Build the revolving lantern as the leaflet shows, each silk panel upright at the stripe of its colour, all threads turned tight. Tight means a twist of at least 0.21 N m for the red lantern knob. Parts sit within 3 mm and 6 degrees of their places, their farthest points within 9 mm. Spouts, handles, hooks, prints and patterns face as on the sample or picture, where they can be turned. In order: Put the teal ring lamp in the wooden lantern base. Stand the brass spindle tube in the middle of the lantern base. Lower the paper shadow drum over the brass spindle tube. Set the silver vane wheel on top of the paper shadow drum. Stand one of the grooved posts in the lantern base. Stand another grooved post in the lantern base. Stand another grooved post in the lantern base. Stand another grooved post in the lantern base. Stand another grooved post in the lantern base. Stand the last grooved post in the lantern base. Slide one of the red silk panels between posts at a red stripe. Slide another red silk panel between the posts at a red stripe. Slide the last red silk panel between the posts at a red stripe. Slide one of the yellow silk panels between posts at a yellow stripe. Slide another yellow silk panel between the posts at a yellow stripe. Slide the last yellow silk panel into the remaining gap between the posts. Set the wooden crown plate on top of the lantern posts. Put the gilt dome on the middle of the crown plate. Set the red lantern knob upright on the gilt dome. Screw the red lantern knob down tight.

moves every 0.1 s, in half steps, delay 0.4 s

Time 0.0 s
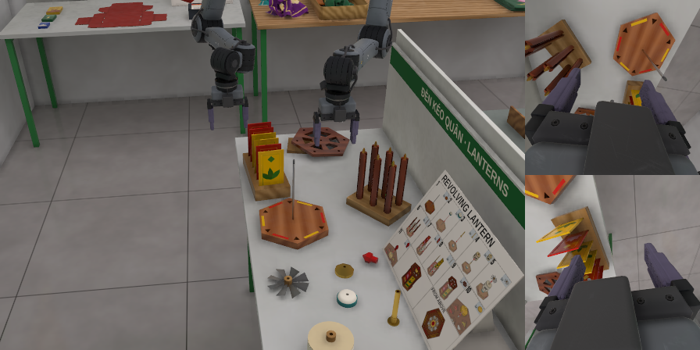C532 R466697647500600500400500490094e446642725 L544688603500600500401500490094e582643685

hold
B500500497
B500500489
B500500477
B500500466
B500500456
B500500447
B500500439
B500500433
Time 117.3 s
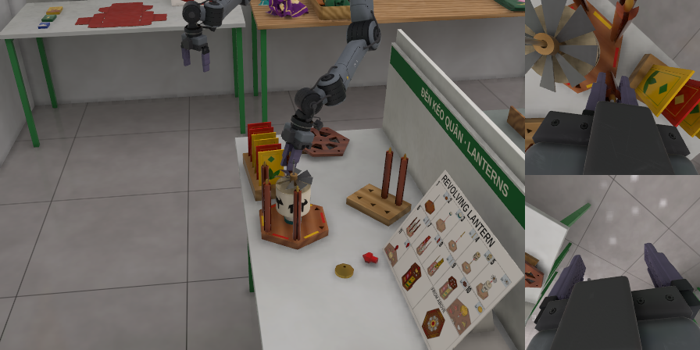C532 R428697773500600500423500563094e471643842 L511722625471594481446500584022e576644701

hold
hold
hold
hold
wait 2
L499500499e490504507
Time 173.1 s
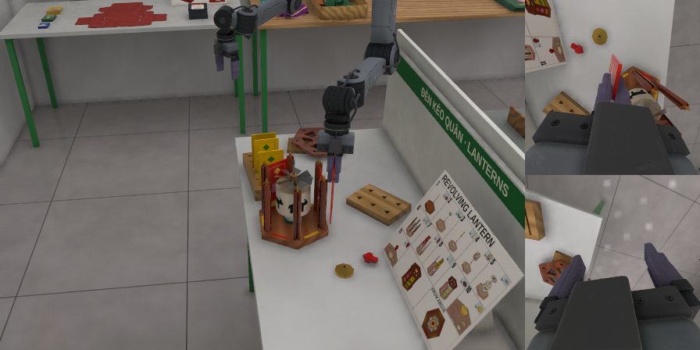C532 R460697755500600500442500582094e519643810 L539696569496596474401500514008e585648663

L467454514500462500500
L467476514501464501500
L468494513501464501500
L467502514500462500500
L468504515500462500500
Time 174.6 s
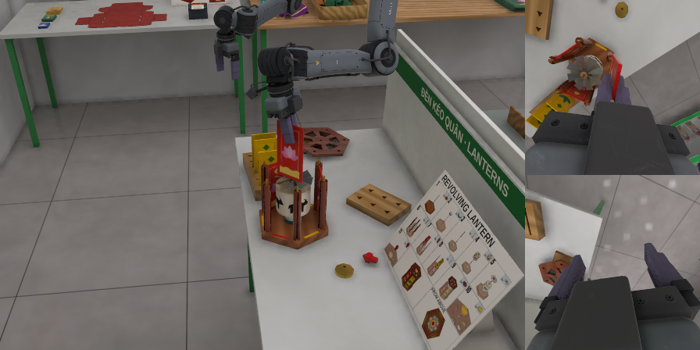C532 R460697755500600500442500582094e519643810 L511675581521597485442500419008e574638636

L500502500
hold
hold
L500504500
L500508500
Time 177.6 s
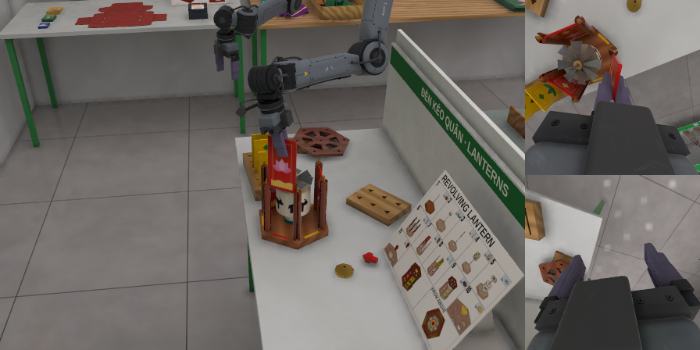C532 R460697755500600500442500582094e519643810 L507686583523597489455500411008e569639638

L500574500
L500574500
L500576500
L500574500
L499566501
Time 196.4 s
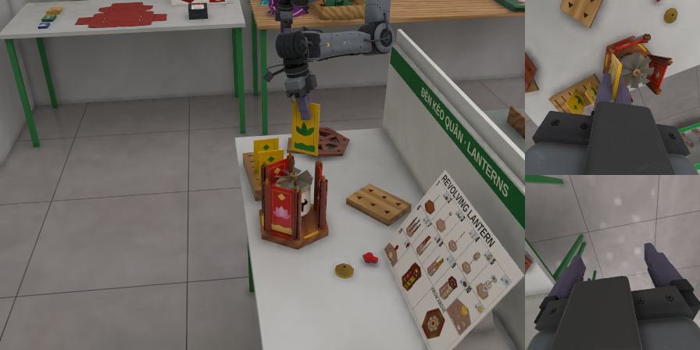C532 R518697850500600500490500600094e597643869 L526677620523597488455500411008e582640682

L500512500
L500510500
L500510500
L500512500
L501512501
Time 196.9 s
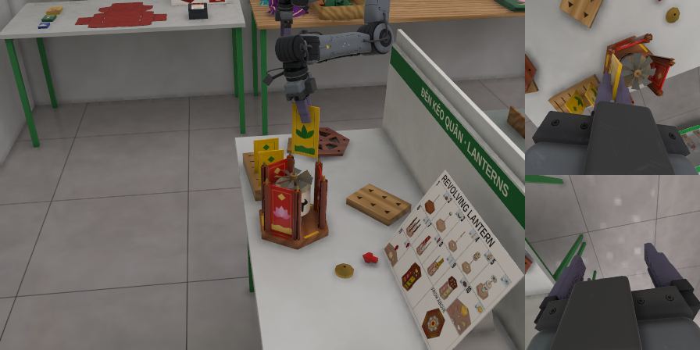C532 R518697850500600500490500600094e597643869 L526680620523597489455500411008e581640683

L499510501
L500512500
L500512500
L500510500
L500510500
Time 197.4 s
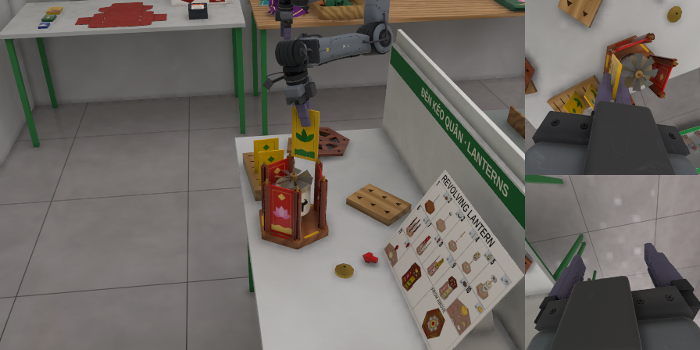C532 R518697850500600500490500600094e597643869 L526683620523597489455500411008e581641683

L500508500
hold
hold
hold
hold
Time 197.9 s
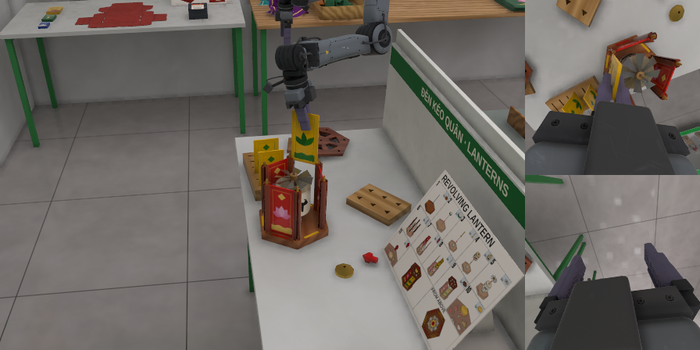C532 R518697850500600500490500600094e597643869 L526686620523597489455500411008e581641684

hold
L501498499
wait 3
L500524500
L500550500
L499566501
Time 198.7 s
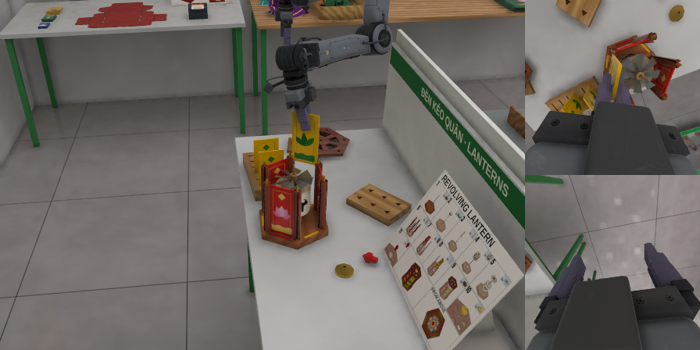C532 R518697850500600500490500600094e597643869 L526686620523597489455500411008e581641684

L500572500
L500574500
L500576500
L500576500
L499574501
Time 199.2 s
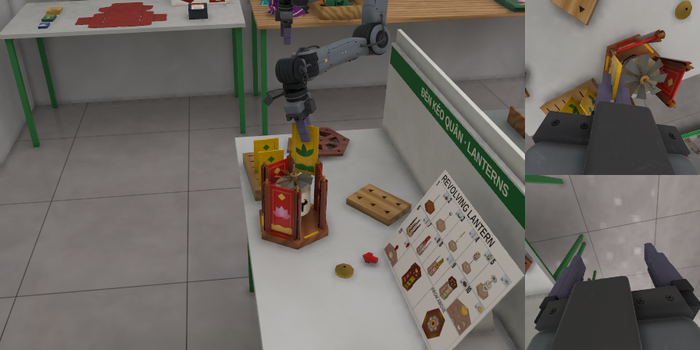C532 R518697850500600500490500600094e597643869 L526697620524597489455501411008e579642686

L500566500
L500556500
L500538500
L500522500500500500508
L500510500
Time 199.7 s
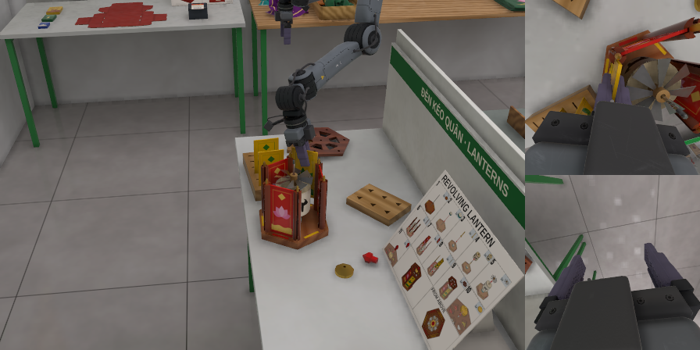C532 R518697850500600500490500600094e597643869 L526716620524597489455501411008e573642689

hold
hold
hold
hold
hold
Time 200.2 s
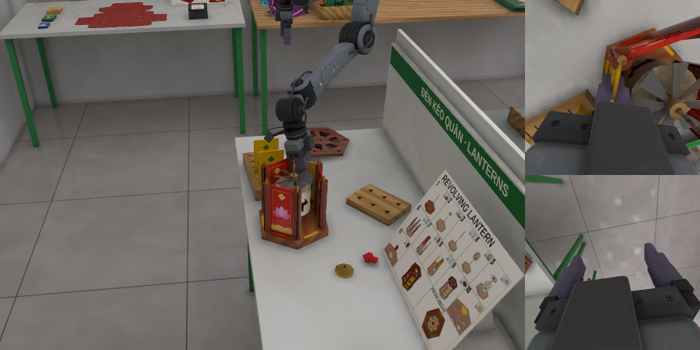C532 R518697850500600500490500600094e597643869 L526726620524597489455501411008e569641688

hold
L500472500
L500444500
L501428499
L500424500500502500509
L495434507503512500500
L489452515506524500500
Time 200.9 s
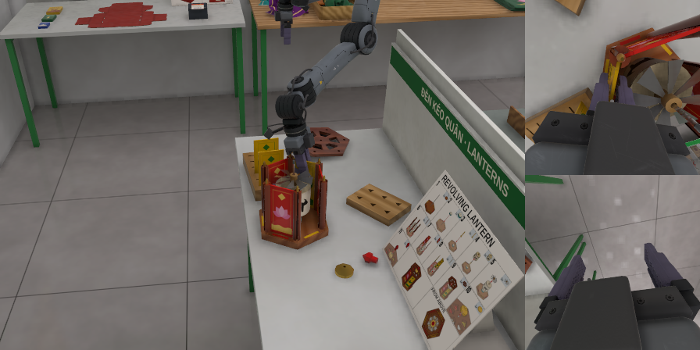C532 R518697850500600500490500600094e597643869 L526721620523597489455500411016e570642689

L486474521508530503500
L485488522508534503500
L483496523508536503500
L482498525508538503500
L483500523508538503500
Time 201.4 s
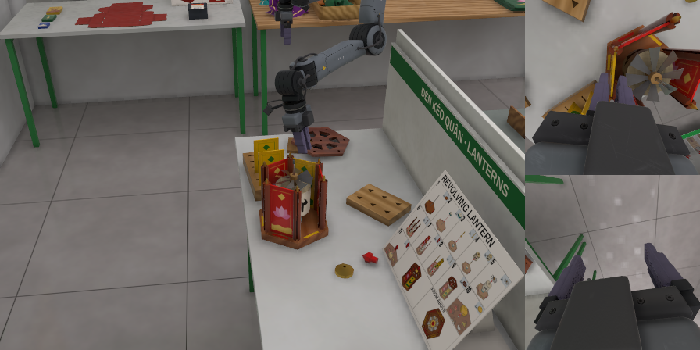C532 R518697850500600500490500600094e597643869 L524705622521597488444502417020e578643689

L483502523507536502500
L482502522506536503500
L482502522504536504500
L483504523504536504500
L483504523506536503500
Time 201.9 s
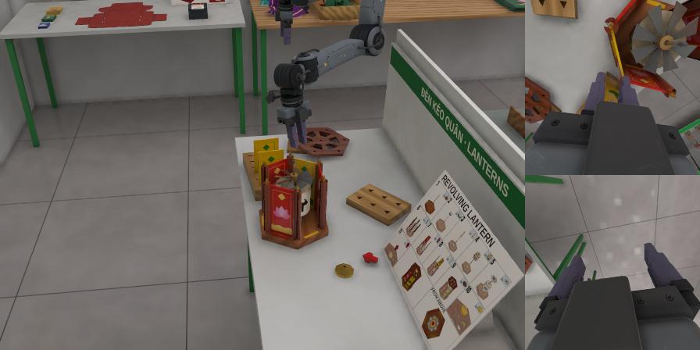C532 R518697850500600500490500600094e597643869 L520704628514598490419506442025e578645695

L483506523504538504500
L482506522504538504500
L483508523503536503500
L482506522501536504500
L483508523501538504500
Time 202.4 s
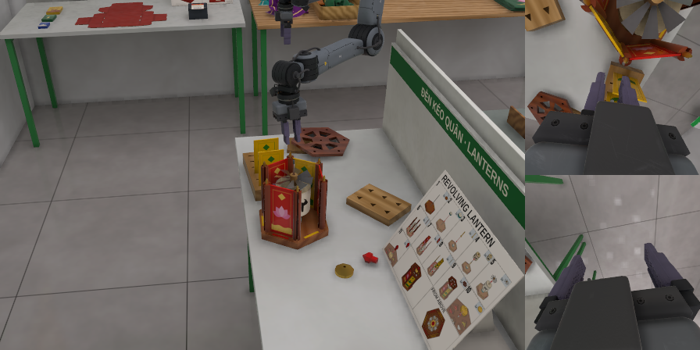C532 R518697850500600500490500600094e597643869 L515704635507599490403504474025e578647700

L483508523501538504500
L483508523501536504500
L483506523501536504500
L483506523500536506500e501500507
L482508522498538504500e503500503
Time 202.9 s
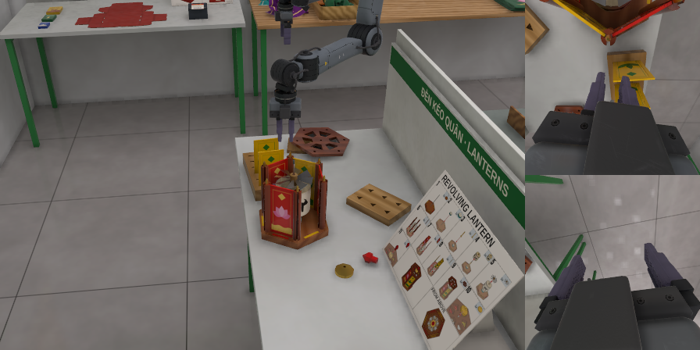C532 R519697850500600500490500600094e597643869 L510707641500600491401501511025e578648705

L485508522498538504500e503502506
L482508525498536504500e502502509
L483506523498536504500e503500506
L483506523497536506500
L483508520497536506500
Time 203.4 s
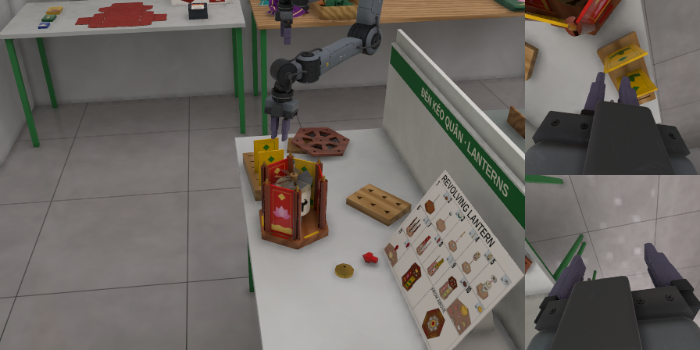C532 R519697850500600500490500600094e597643869 L505708647493599492411497545025e578648708

L483508523497538506500
L482506522496538504500
L483506523494536505500
L483506523494536505500
L483508523494536505500
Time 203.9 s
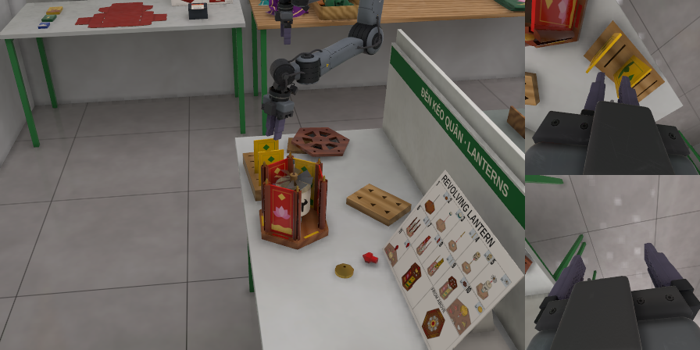C532 R519697850500600500490500600094e597643869 L500711654485599493432495573025e579648709

L482506522494536505500
L485506522494536505500
L486506518496528504500
L492504512497518503500
L497502506499510501500
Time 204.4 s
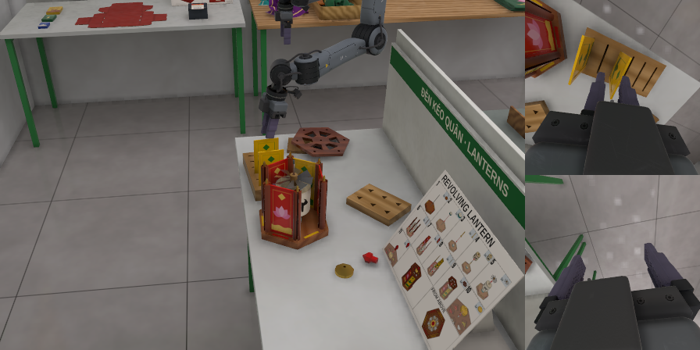C532 R518697850500600500490500600094e597643869 L496712661478597494463498593025e582648707

L500500503
hold
hold
L499526499500498500496
L499554499
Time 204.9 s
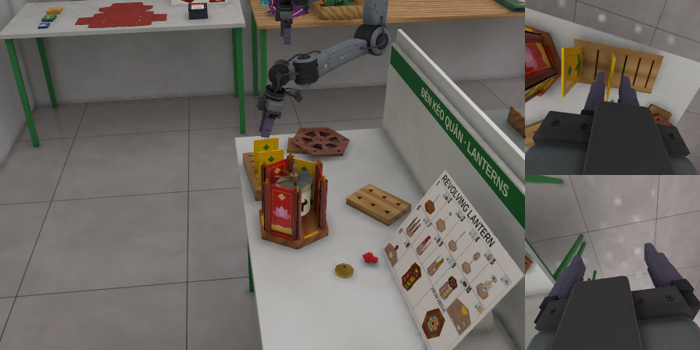C532 R519697850500600500490500600094e597643869 L493714664475597495481500598025e584648705

L501564499
L501562499
L500548500
L500530500
L500514500
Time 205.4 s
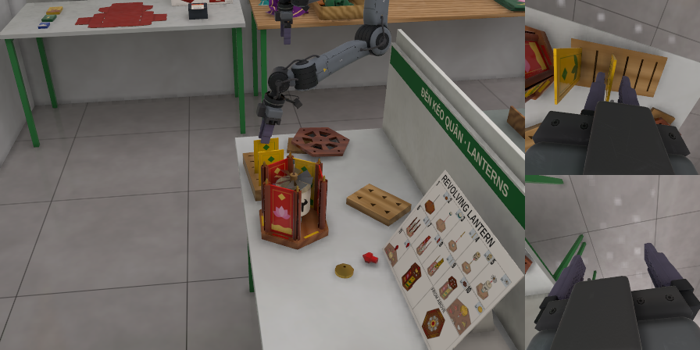C532 R519697850500600500490500600094e597643869 L493721664475597495481500598024e584647702

L500504500
hold
hold
L500500500500500500494
hold
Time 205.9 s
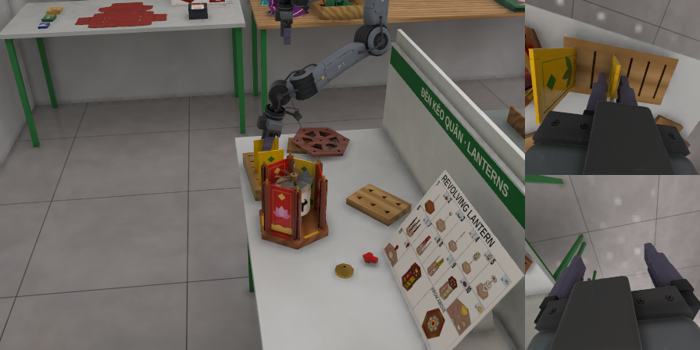C532 R518697850500600500490500600094e597643869 L493731664475597495481500598021e583647699

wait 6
L500500500500500500495
hold
L500500500500500500497
hold
hold
hold
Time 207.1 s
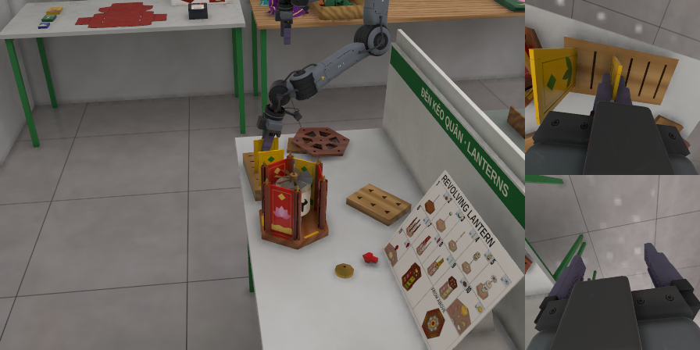C532 R518697850500600500490500600094e597643869 L493730664475597495481500598009e583647699

L500500500500500500497
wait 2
L500478500
L500456500
L500448500
L500446500
L499444499
L499446499500496500500
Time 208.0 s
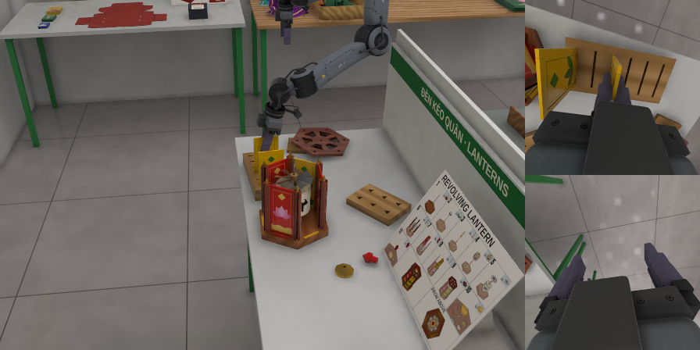C532 R518697850500600500490500600094e597643869 L493727664475597495481500598008e584647700

L497452494500486500500
L498458489500476500500
L497460484500468500500
L495462483500464500500
L495462483500464500500
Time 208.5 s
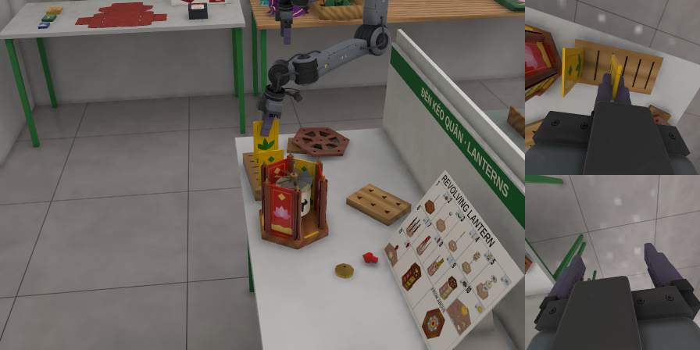C532 R518697850500600500490500600094e597643869 L493712664474597494478500598008e584648704

L495462483500464500500
L497462484500464500500
L497462484500464500500
L497462484500464500500
L497462481500464500500
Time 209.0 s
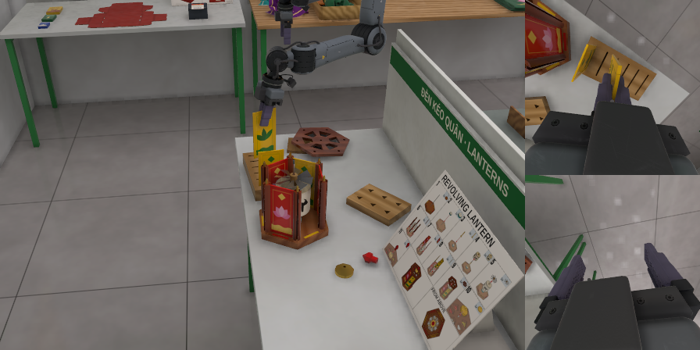C532 R518697850500600500490500600094e597643869 L492701659477597487449500586008e582649709

L497462481500464500500
L497462484500464500500
L497464484499464499500
L497468484499466499500
L498468483500466500500
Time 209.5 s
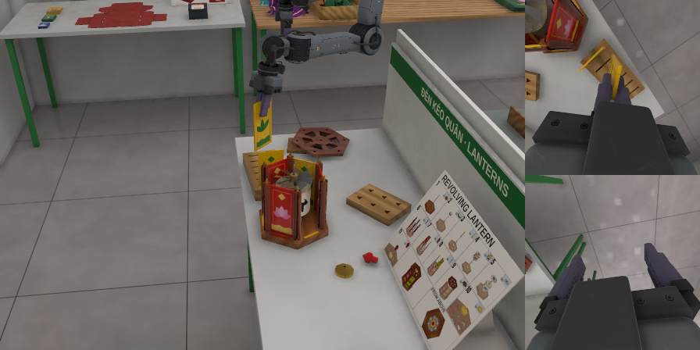C532 R518697850500600500490500600094e597643869 L491692655483597481424500566008e579648707

L498470483500464500500
L497470484500464500500
L497470484500464500500
L498472486500464500500
L498474486500468500500
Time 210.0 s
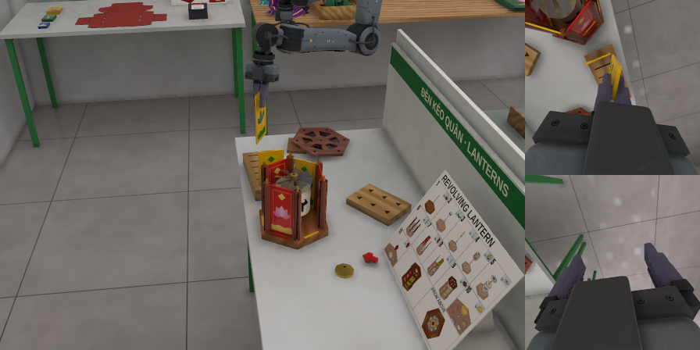C532 R518697850500600500490500600094e597643869 L490681650491597476406500533008e575647702

L498478489500474500500
L499484493500482500500
L500492497500490500500
hold
L500500500
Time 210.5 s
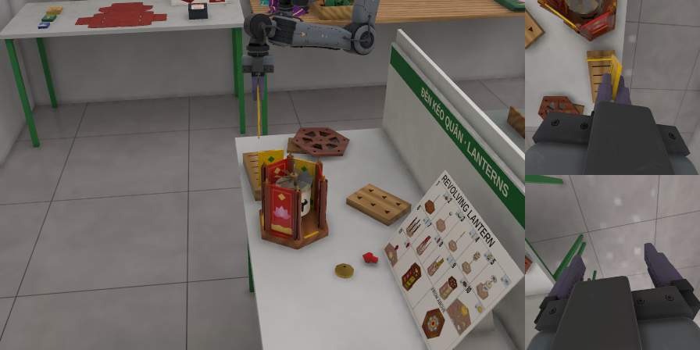C532 R519697850500600500490500600094e597643869 L490674646499597474400500503008e571644695

hold
B500501500
B500508500
B500521500
B500536500
B500547500
B500554500
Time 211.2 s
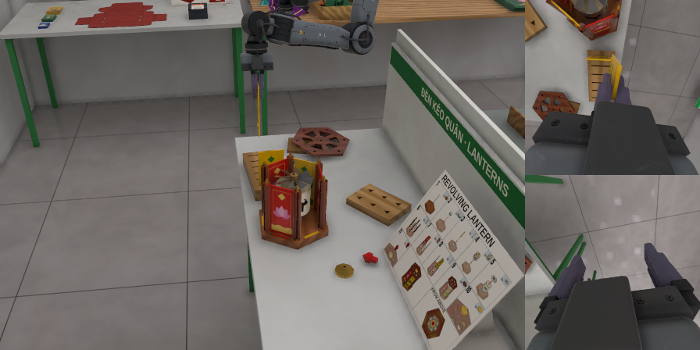C532 R518697850500600500490500600094e597643869 L489672645501597474400500494008e569643693

B500558500
B500557500
B500551500
B500542500
B500530500
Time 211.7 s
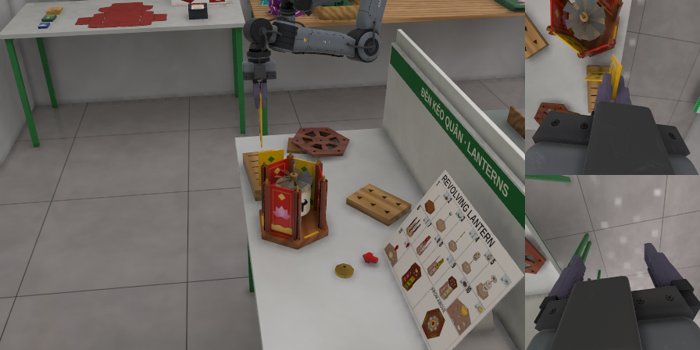C532 R521697830500600500490500600094e599643849 L492672625501597474400500494008e571643673

B500516500
hold
hold
hold
hold
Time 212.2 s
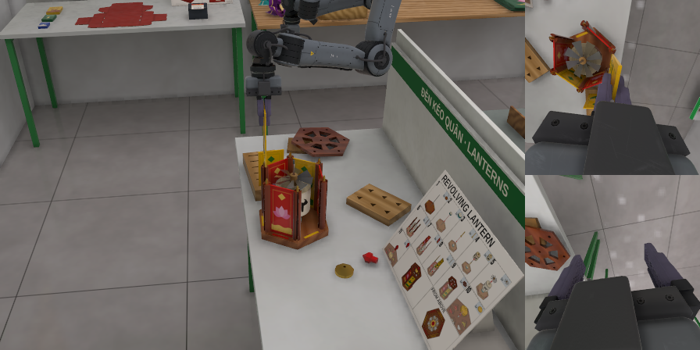C532 R523698804500600500490500600094e602643823 L494671599501597474400500494008e574643647

hold
hold
L500512503
L501524504
L501526504
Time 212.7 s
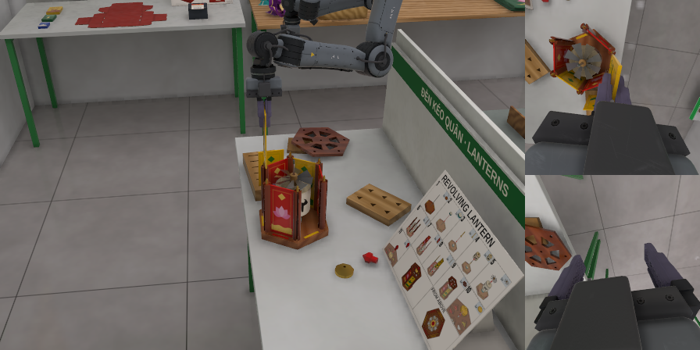C532 R523697803500600500490500600094e602643822 L494672598501597474400500494008e574643646

L500520503
hold
L500504500
hold
hold
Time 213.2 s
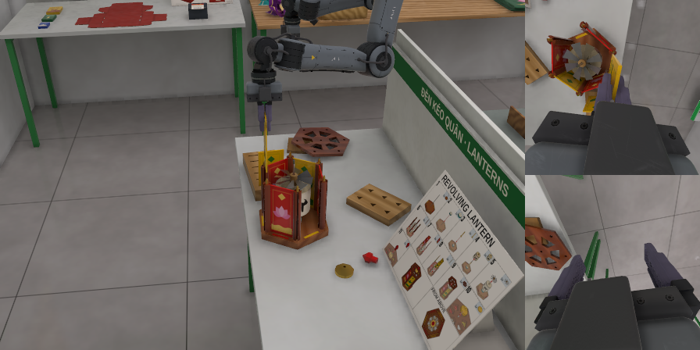C532 R523697803500600500490500600094e602643822 L494676599502597474400500494008e575643646

hold
hold
L500500503
hold
hold
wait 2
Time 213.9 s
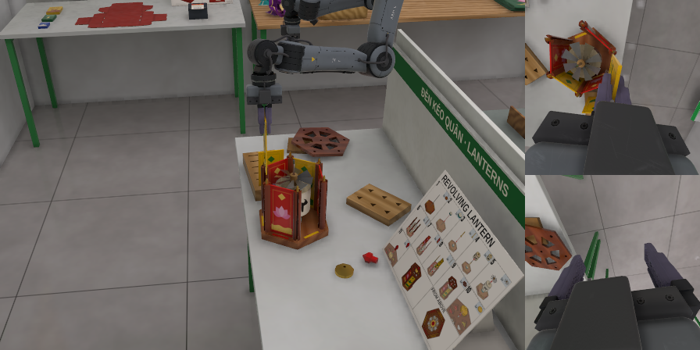C532 R523697803500600500490500600094e602643822 L494677599501597474400500494008e576643646

L500504500
L501508499
L501512499499500499500
L501512499
L500510497
L499510499
L500510500
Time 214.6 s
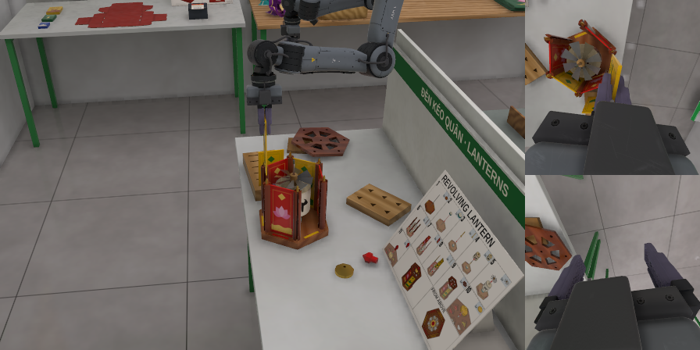C532 R523697803500600500490500600094e602643822 L494678599501597474400500494008e576643647

L501512501
L500512500
L500510500
L500510500
L500512500
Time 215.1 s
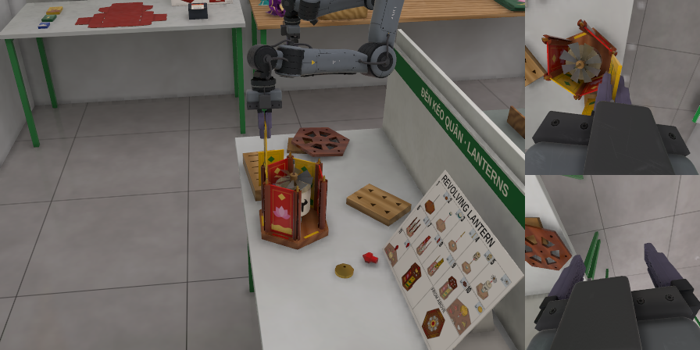C532 R523697803500600500490500600094e602643822 L495681599502596473400500494008e577643646

L499512501
L499510501
L500506500
hold
hold
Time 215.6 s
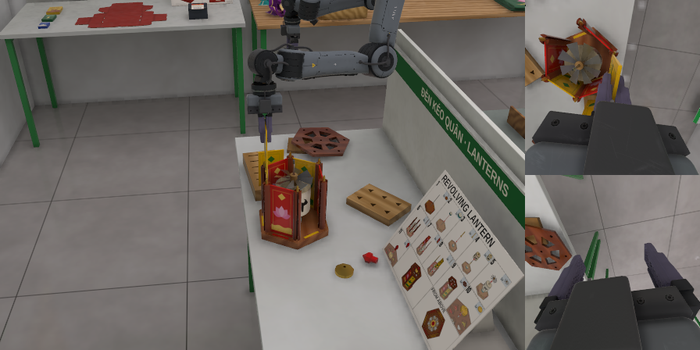C532 R523697803500600500490500600094e602643822 L495684599502596473400500494008e577644646

L500524500
L500550500
L501566501
L500572500
L500576500
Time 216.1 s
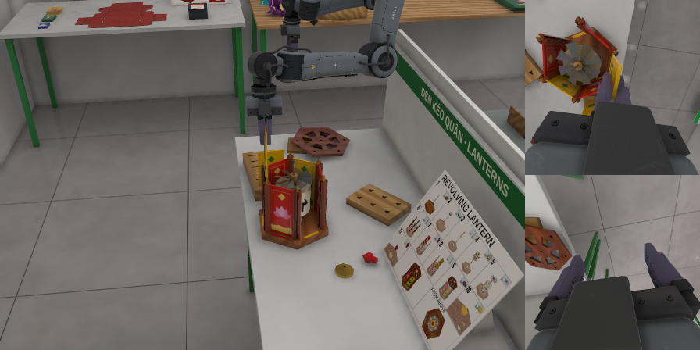C532 R523697803500600500490500600094e602643822 L495686599502596474400500494008e577644646

L500574500
L500574500
L500574500
L500566500
L500556500
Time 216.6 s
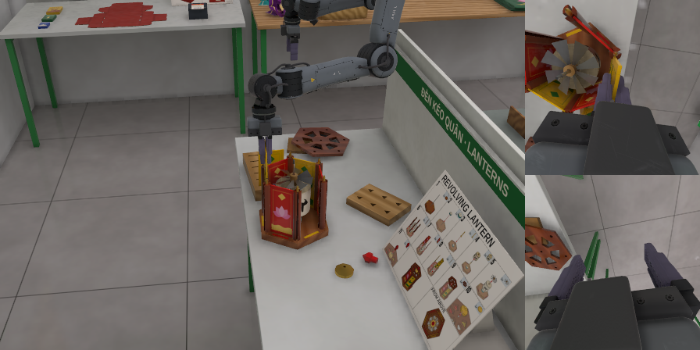C532 R523697803500600500490500600094e602643822 L495704599502596474400501494008e577644647

L500540500
L500524500500502500509
hold
L500502500
hold
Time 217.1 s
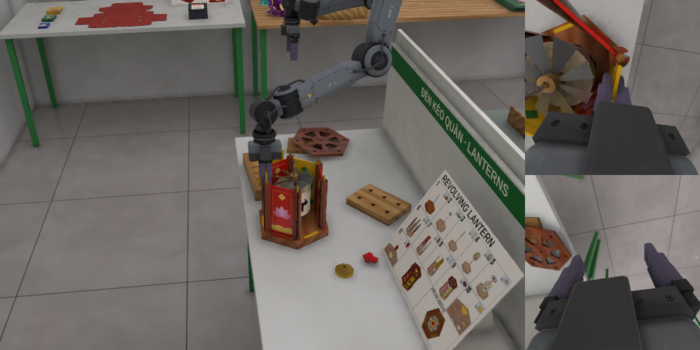C532 R523697803500600500490500600094e602643822 L494723599502596474400501494008e573643647

hold
hold
hold
hold
L500472500
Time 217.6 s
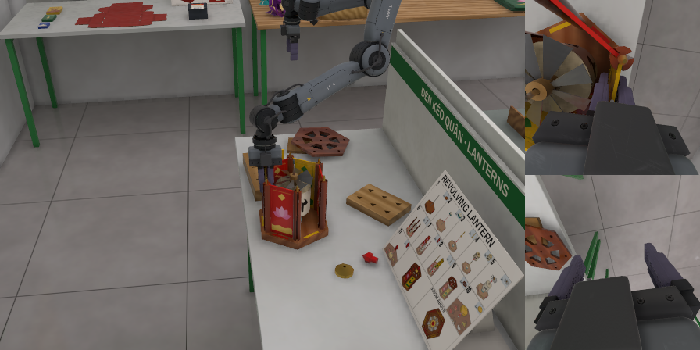C532 R523697803500600500490500600094e602643822 L495726599502596473400501495017e572643647

L500444500
L500428500
L500426503500500500509
L499436511501510499500
L502452523503522497500
L503472533504530499500
